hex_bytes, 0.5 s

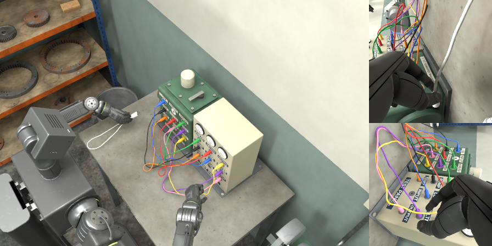R 54 1257 571, 63 69 36, -49 -1 87, 9, tips 13 24 105, 12 55 106, 5 36 62, -8 34 55, -18 33 50. L -282 1397 1042, 65 60 47, -59 0 81, 0, tips 13 -31 105, 14 -47 105, 6 -37 54, -8 -35 48, -19 -35 43. Base. Camera 1464, -1 81 59, 100 1 0

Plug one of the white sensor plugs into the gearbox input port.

800800800800800800E358008008008008008008008008008008008008008008004624F652380A863812FFF800800800800800800800800800800800800800800800800800800
